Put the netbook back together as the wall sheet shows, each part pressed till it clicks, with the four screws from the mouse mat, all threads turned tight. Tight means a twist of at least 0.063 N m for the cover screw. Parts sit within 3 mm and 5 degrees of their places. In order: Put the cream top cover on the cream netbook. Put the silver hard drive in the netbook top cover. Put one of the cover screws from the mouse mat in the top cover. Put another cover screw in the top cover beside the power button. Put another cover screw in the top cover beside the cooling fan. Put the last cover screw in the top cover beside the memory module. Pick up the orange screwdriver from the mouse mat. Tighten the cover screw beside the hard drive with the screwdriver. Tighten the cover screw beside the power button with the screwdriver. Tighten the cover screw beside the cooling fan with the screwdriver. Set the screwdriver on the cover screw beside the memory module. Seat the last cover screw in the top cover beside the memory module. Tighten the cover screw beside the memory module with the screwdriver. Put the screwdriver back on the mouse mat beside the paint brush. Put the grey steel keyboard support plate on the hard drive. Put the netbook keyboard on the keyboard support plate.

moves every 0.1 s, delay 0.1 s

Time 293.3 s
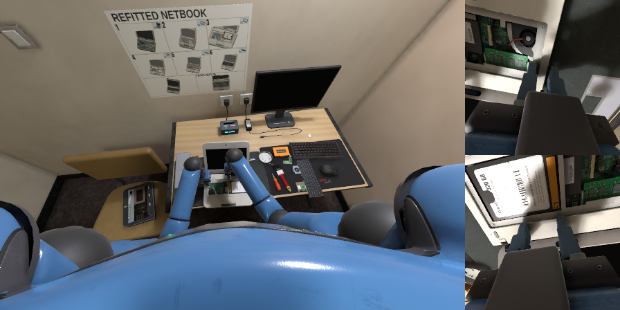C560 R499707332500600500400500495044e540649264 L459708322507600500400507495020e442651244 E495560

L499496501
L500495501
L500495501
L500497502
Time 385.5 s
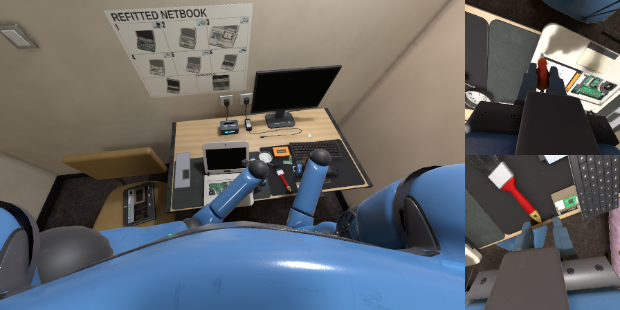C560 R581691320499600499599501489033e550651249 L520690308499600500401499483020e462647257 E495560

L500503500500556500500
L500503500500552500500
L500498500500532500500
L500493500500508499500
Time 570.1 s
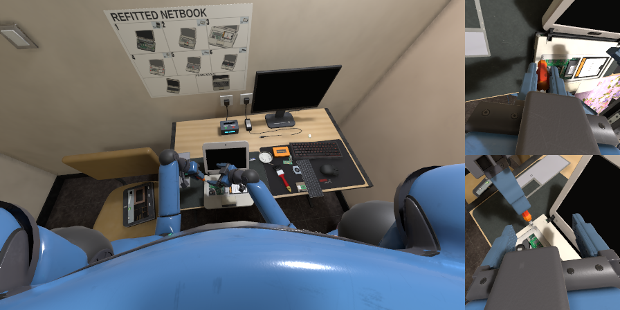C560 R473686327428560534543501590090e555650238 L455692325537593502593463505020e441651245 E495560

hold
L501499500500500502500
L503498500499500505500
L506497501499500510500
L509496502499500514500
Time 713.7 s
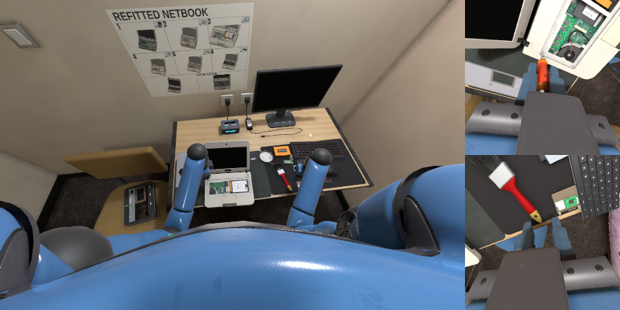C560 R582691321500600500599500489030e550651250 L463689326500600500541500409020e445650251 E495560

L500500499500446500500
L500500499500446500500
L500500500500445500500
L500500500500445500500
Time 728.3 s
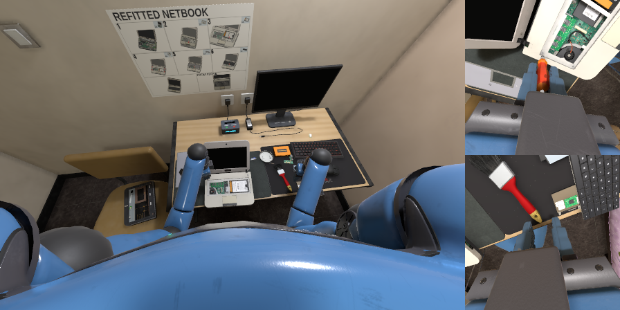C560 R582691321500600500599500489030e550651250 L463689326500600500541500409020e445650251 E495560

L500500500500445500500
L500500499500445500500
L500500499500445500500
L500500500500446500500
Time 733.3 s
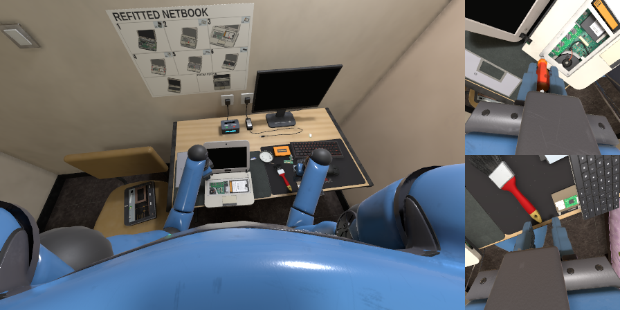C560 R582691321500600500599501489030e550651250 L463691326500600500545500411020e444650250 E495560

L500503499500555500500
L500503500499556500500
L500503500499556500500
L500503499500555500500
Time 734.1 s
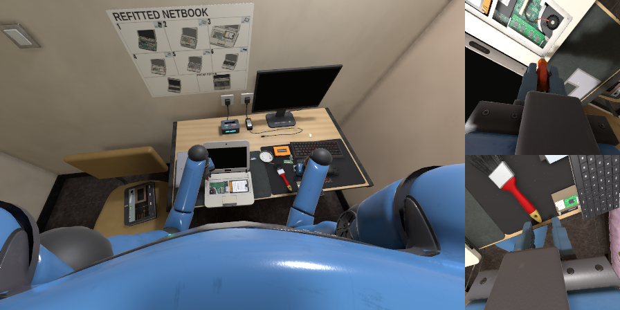C560 R582691321500600500599501489030e550651250 L463691326500600500407500464020e444650250 E495560

L500497500500532500500
L500492500499508500500
L500493500500479500500
L500497500500456500500
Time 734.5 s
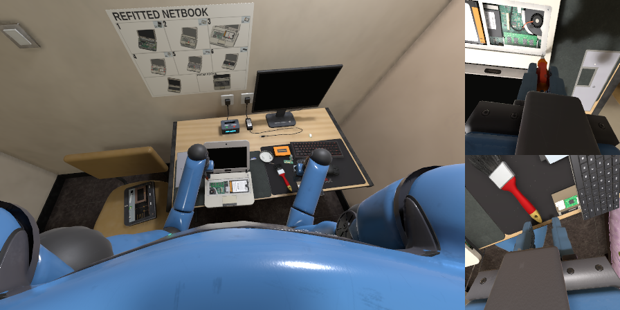C560 R582691321500600500599500489030e550651250 L463689326500600500400500496020e445650250 E495560

L500499499500447500500
L500500500500446500500
L500500500500446500500
L500500500500446500500
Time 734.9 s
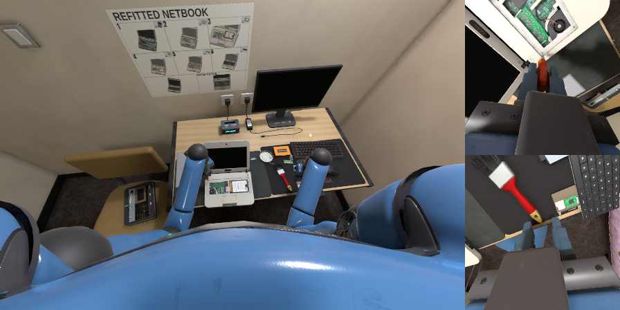C560 R582691321500600500599500489030e550651250 L463689326500600500433500426020e445650251 E495560

L500500500500446500500
L500500500500445500500
L500499500500445500500
L500499500500446500500
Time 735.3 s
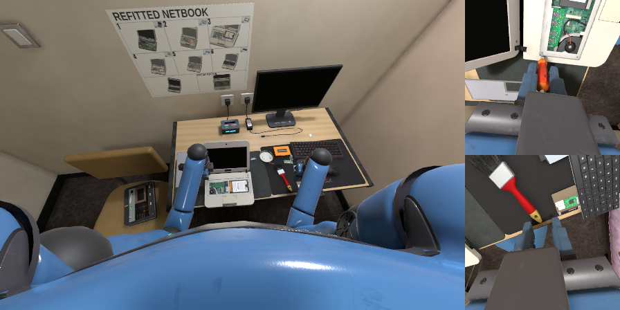C560 R582691321500600500599500489030e550651250 L463689326500600500511500401020e445650250 E495560

L500500500500446500500
L500500500500445500500
L500500500500445500500
L500500500500445500500
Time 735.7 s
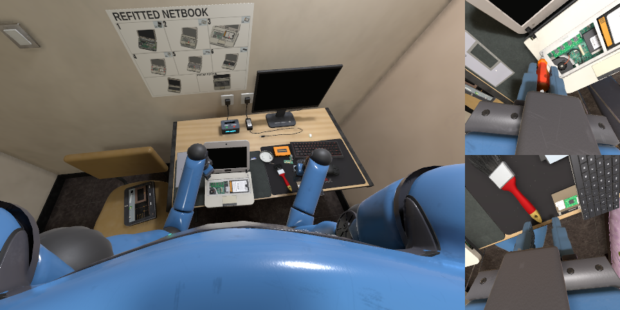C560 R582691321500600500599500489030e550651250 L463689326500600500581500441020e445650250 E495560

L500500500500446500500
L500500500500446500500
L500500500500445500500
L500499500500445500500
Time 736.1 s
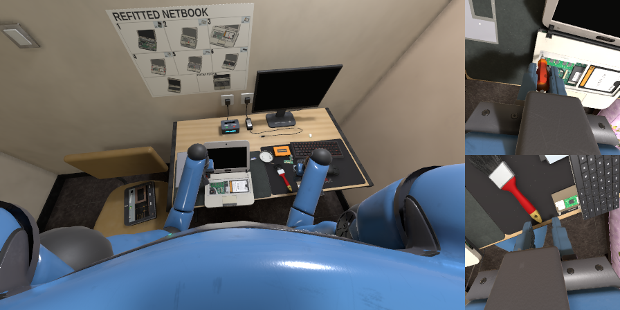C560 R582691321500600500599500489030e550651250 L463689326500600500598500521020e445650251 E495560

L500499499500446500500
L500500499500446500500
L500500500500446500500
L500500500500445500500
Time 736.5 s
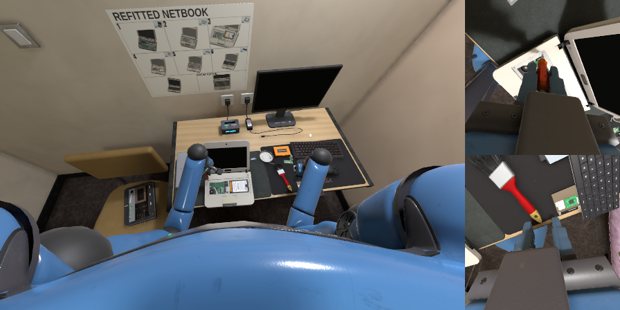C560 R582691321500600500599500489030e550651250 L463689325500600500551500586020e445650250 E495560

L500500500500445500500
L500500500500445500500
L500500500500446500500
L500500500501446500500
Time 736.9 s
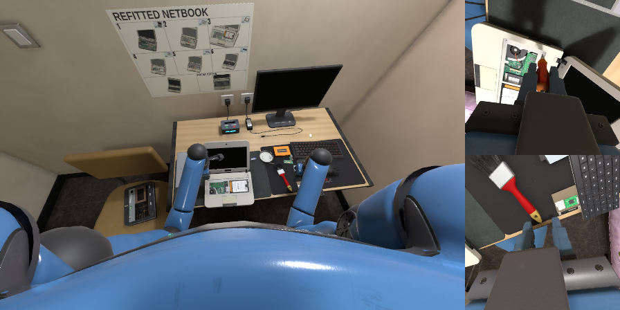C560 R582691321500600500599500489030e550651250 L463689326500600500469500595020e445650251 E495560

L500499500500445500500
L500499499500449500500
L500500500500469500500
L500500500500489500500
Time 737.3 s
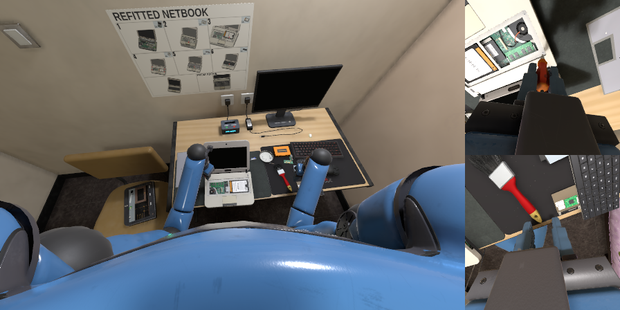C560 R582691321500600500599500489030e550651250 L463689325500600500412500548020e444650250 E495560

hold
hold
L500502500
L499504499
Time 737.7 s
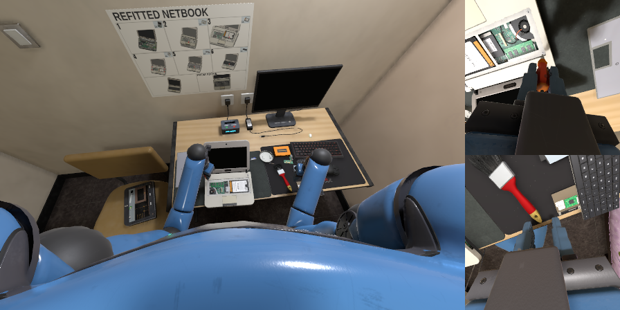C560 R582691321500600500599500489030e550651250 L463689326500600500410500544020e444650250 E495560

L499505499
L500504500
hold
hold
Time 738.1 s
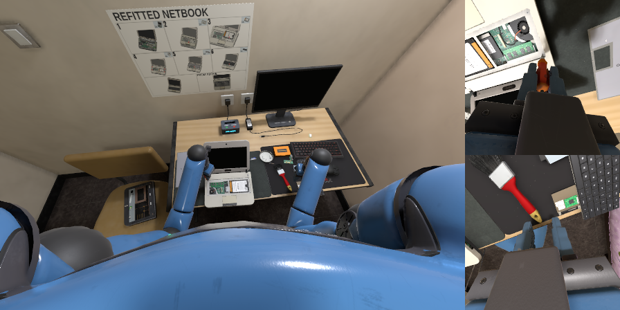C560 R582691321500600500599500489030e550651250 L463691326500600500410500544020e444650250 E495560

L500500500
L500498500
hold
L500499500
L500501500
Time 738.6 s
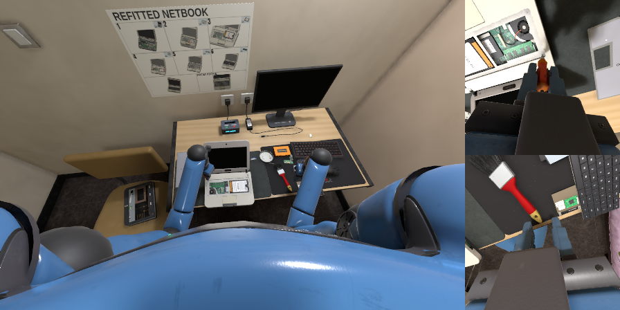C560 R582691321500600500599500489030e550651250 L463690325500600500410500544020e444650250 E495560

L500503500
hold
L500501500
hold
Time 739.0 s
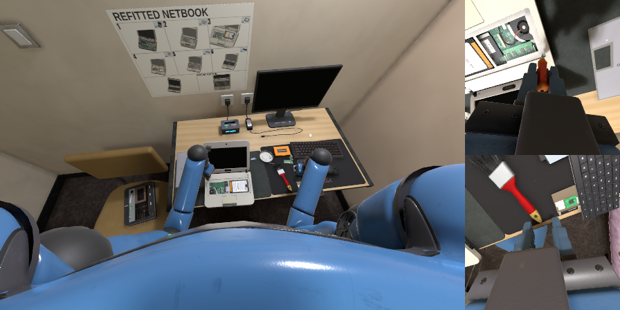C560 R582691321500600500599500489030e550651250 L463691326500600500410500544020e444650250 E495560

hold
L500503500
L500504500500504500500
L500504500500523500500
L500504500500544500500
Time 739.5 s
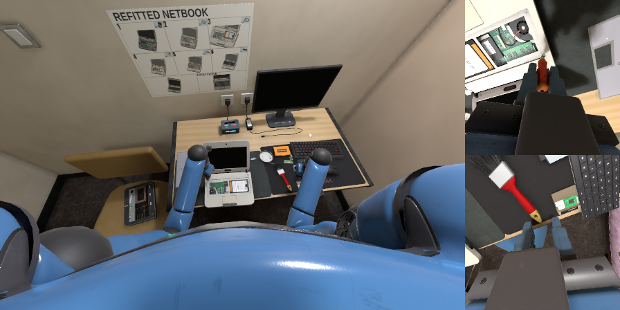C560 R582691321500600500599501489030e550651250 L463691326500600500414500550020e444650250 E495560

L500504500500553500500
L500504500500555500500
L500504500500556500500
L500504500500556500500
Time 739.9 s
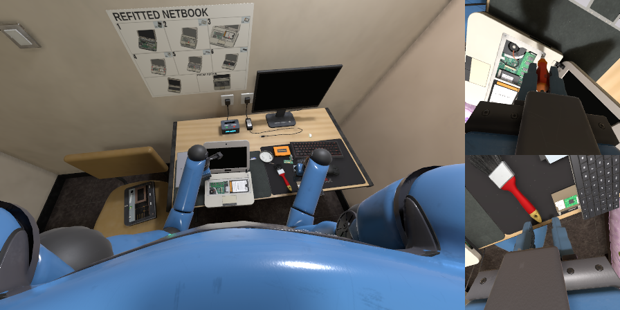C560 R582691321499600500599501489030e550651250 L463691326500600500475500597020e444650250 E495560

L500504500500555500500
L500504500500555500500
L500504500500555500500
L499504500500556500500
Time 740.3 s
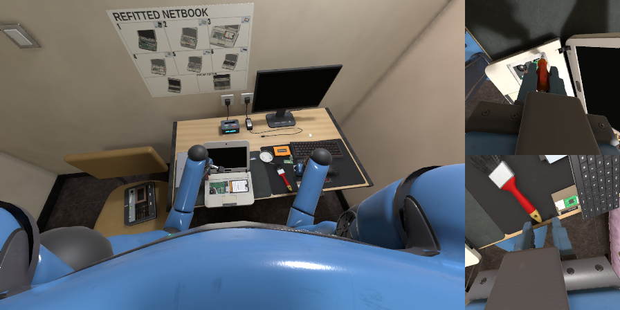C560 R582691321500600500599501489030e550651250 L463691326500600500555500583020e444650250 E495560

L499504500500556500500
L500504500500555500500
L500504500500555500500
L500504500500555500500
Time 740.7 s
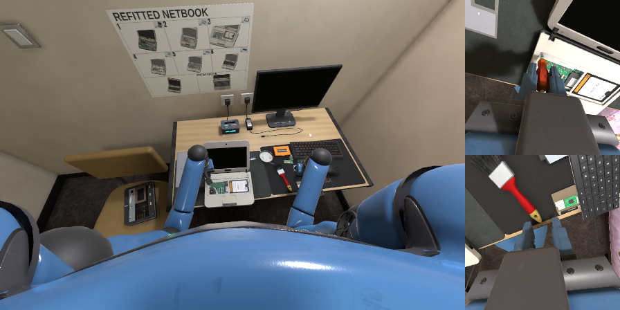C560 R582691321499600500599501489030e550651250 L463691326500600500599500515020e444650250 E495560

L500504500500555500500
L500504500500556500500
L500504500500556500500
L500504500500555500500
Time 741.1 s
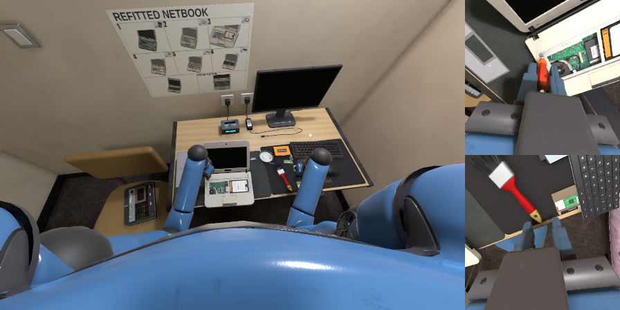C560 R582691321500600500599501489030e550651250 L463691326500600500577500436020e444650250 E495560

L500504500500555500500
L500504500500556500500
L500504500500556500500
L500504500500555500500
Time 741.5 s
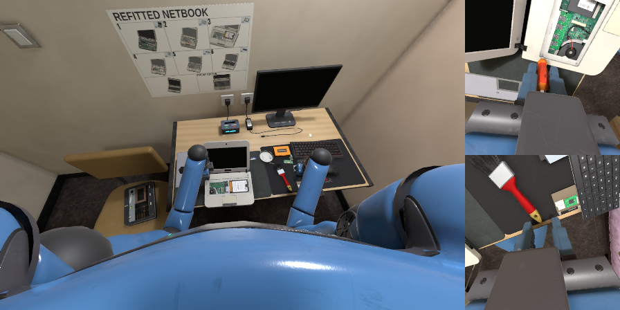C560 R582691321500600500599501489030e550651250 L463691326500600500504500400020e444650251 E495560

L500504500500555500500
L499504500500556500500
L499504500500556500500
L500504500500555500500
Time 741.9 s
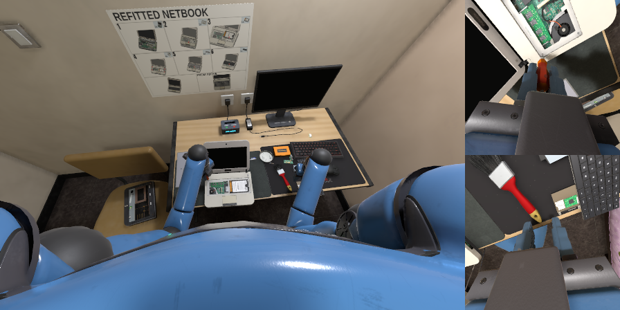C560 R582691321499600500599501489030e550651250 L463691326500600500429500430020e444650251 E495560

L500504500500555500500
L500503500500552499500
L500498500500533499500
L500493500500508500500
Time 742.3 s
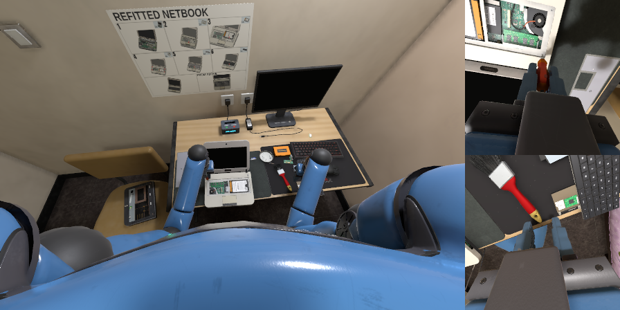C560 R582691321500600500599500489030e550651250 L463691326500600500400500499020e444650251 E495560

L500493500500479500500
L500497500500456500500
L500499500500447500500
L500500500500446500500
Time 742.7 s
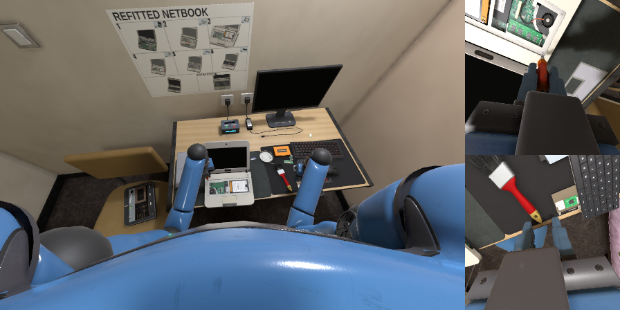C560 R582691321500600500599501489030e550651250 L463689326500600500409500459020e444650251 E495560

L500500500500446500500
L500500500500445500500
L500500500500445500500
L500500499500446500500
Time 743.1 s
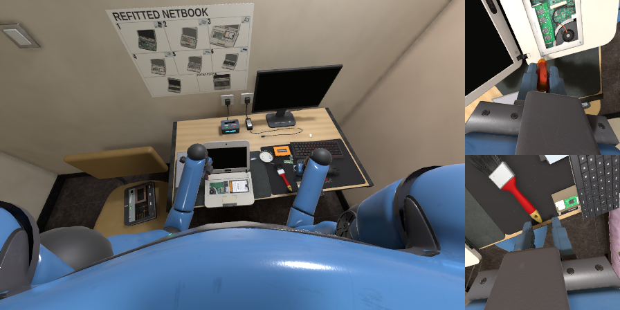C560 R582691321500600500599500489030e550651250 L463689326500600500469500405020e445650250 E495560

L500500499500446500500
L500500500500445500500
L500500500500445500500
L500499500500446500500
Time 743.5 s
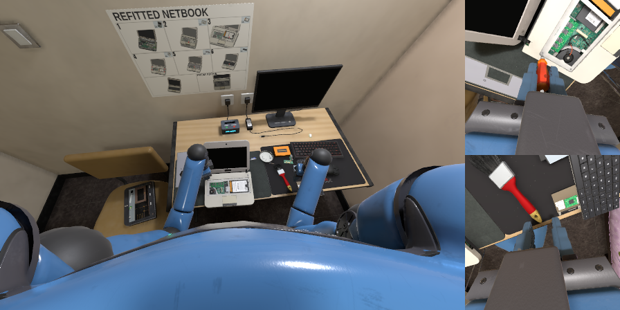C560 R582691321500600500599500489030e550651250 L463689326500600500550500413020e444650250 E495560

L500499500499446500500
L500500500500445500500
L500500500500445500500
L500500500500446500500
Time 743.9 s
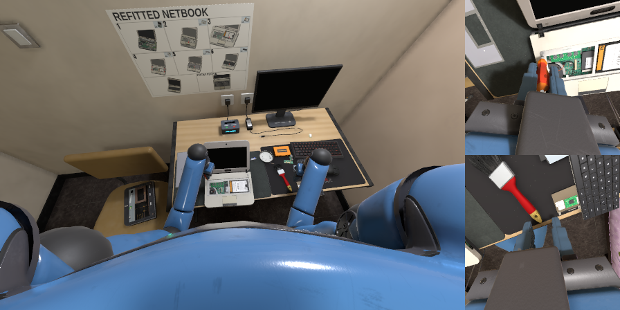C560 R582691321500600500599500489030e550651250 L463689326500600500598500479020e445650250 E495560

L500500500500445500500
L500500500500445500500
L500500500500445500500
L500500500500446500500
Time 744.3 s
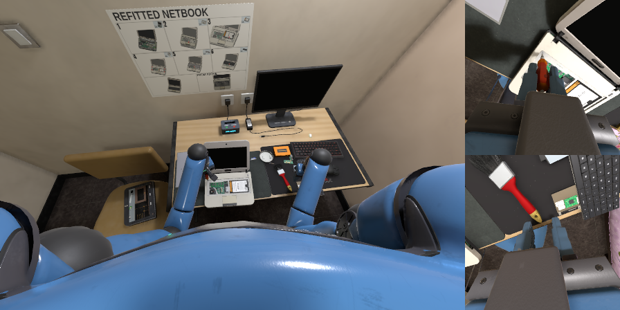C560 R582691321500600500599500489030e550651250 L463689326500600500581500558020e445650251 E495560

L500500500501446500500
L500499500501445500500
L500499499500445500500
L500500499500446500500
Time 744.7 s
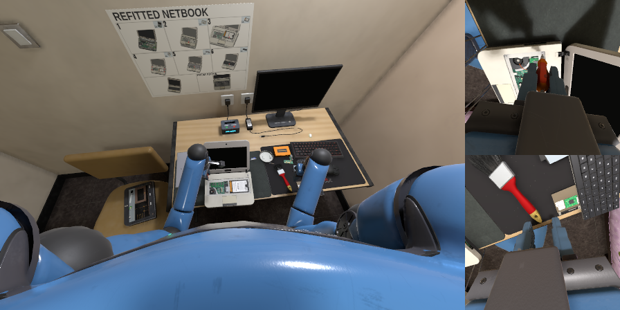C560 R582691321500600500599500489030e550651250 L463689326500600500511500599020e444650250 E495560

L500500500500445500500
L500500500500445500500
L500500500500446500500
L500500500500450500500
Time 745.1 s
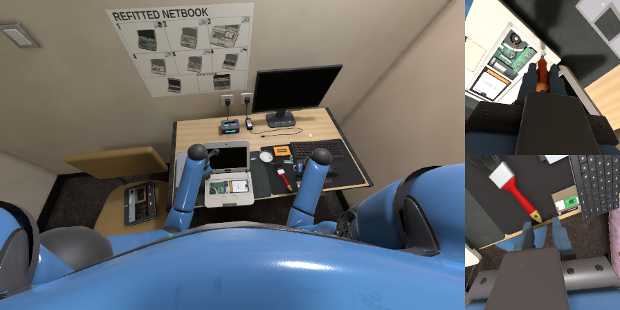C560 R582691321500600500599500489030e550651250 L463689326500600500433500575020e445650250 E495560

L500500500500468500500
hold
hold
L500499500500500500500
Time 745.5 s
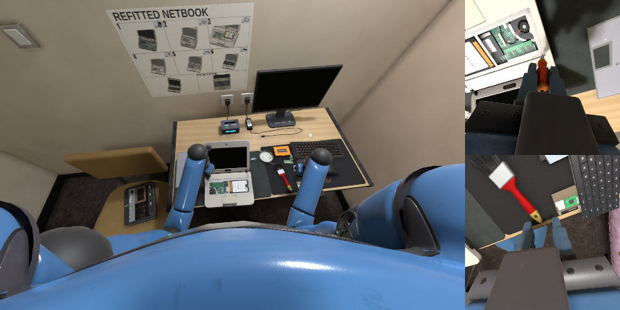C560 R582691321500600500599500489030e550651250 L463689326500600500410500544020e445650250 E495560

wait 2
L500501499
L499503499
L499504500
L500504500
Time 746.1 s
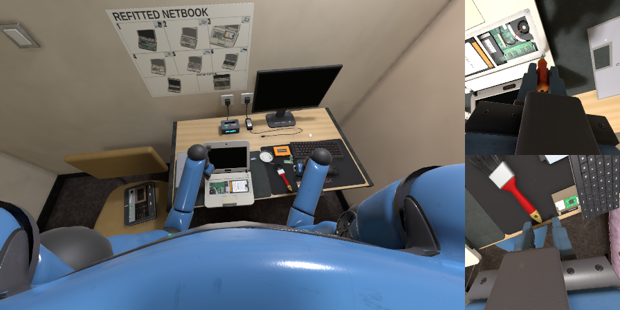C560 R582691321500600500599500489030e550651250 L463690326500600500410500544020e444650250 E495560

hold
hold
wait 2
L500502500
L500503500500504500500
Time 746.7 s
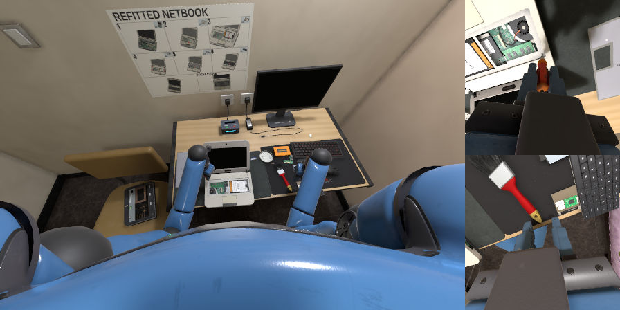C560 R582691321500600500599500489030e550651250 L463691326500600500410500544020e444650250 E495560

L500504500500523500500
L500504500500544500500
L500504500500553500500
L500504500500555500500
